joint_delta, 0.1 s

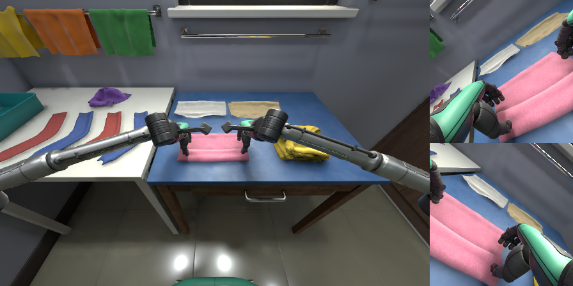R joints 74 45 -73 109 35 -69 66, 582 -102 788, 7 8 -99, 100 3 7, 46, tips 15 16 124, 21 76 125, 4 76 125, -12 76 121, -27 79 109. L joints 77 45 -77 111 33 -72 73, 572 101 788, 8 -6 -99, -100 -4 -7, 45, tips 15 -16 124, 21 -76 125, 4 -76 125, -13 -76 122, -28 -78 109. Torso joints 164. Base. Head 0 33. Camera 188 0 1206, 69 0 -72, 0 -100 0

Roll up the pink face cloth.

R504504506512494495502498t500502501i500500500m500500500r500500500l500500500 L505503505508496495501499t500498500i500500500m500500500r500500500l500500500 B500500500
